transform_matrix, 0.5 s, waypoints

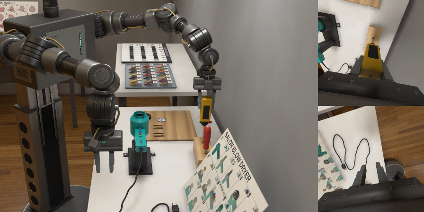R 669 -366 251, 0 0 -100, -78 -62 0, 29. L 710 218 252, 13 -19 -97, 81 58 0, 42. Base. Camera 1314 -1043 900, -50 75 -43, 82 56 2
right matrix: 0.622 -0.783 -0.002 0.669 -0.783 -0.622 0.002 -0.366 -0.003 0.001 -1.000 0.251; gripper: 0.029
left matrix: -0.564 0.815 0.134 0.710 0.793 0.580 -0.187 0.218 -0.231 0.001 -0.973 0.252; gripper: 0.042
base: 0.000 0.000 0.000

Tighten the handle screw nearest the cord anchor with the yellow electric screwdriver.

left matrix: -0.563 0.815 0.135 0.629 0.794 0.579 -0.186 0.050 -0.230 0.002 -0.973 0.332; gripper: 0.032
